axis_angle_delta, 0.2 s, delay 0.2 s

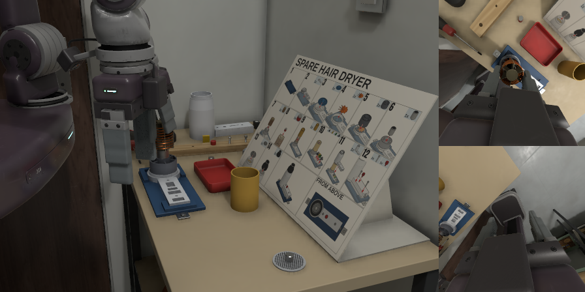R 315 -192 203, 1 0 -100, -26 -97 0, 71. L 313 181 137, 20 22 -95, 73 -69 0, 48. Base. Camera 411 -738 429, 3 93 -35, 100 -3 0

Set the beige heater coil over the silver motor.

right position: 0.0 0.0 0.0
left position: -0.1 0.0 -0.6; rotation: 0.03 0.15 -0.99 0.1; gripper: 3.9
base: 0.0 0.0 0.0
